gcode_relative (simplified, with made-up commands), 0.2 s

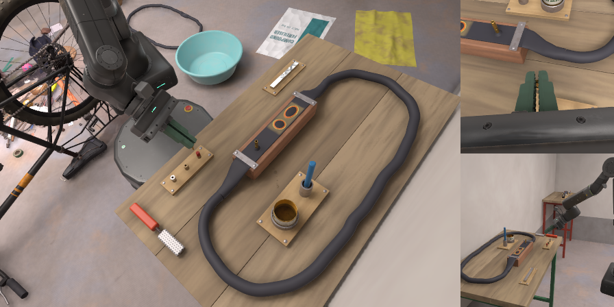R 594 -18 913, 67 38 -64, 49 -87 0, 4. Camera 995 -108 1462, -48 23 -84, 57 82 -11

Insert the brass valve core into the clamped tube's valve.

G91 G1 X11.4 Y43.1 Z16.5 A0.0 B0.0 C0.0 S0.0
